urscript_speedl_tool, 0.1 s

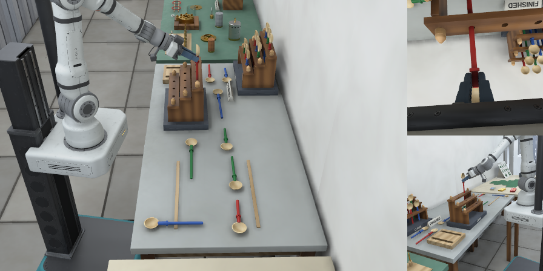R -32 823 1605, 85 52 5, -6 0 100, 11. Base. Camera 1969, 0 60 80, 100 0 0

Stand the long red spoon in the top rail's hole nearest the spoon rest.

speedl(in_tool([0.148, -0.002, 0.092, 0.00, 0.00, 0.00]), a=5)
rq_move(254)
set_base([0.000, 0.000, 0.00])
